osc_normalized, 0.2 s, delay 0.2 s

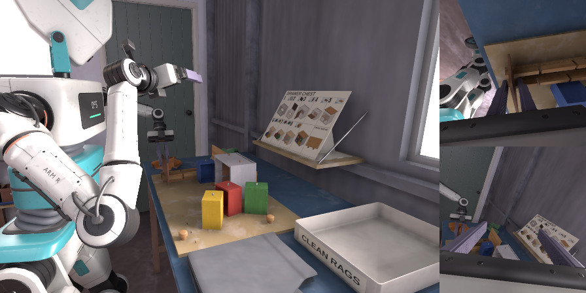R 400 8 460, 45 89 -7, 86 -42 28, 128. L 309 432 90, 10 -46 -88, 98 21 0, 24. Base. Camera 403 -807 448, 15 96 -22, 99 -15 0

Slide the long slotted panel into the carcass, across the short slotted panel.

[0.000, 0.000, 0.000, 0.000, 0.000, 0.000, -1.00, 0.000, 0.000, 0.000, 0.000, 0.000, 0.000, 1.00, 0.000, 0.000, 0.000]
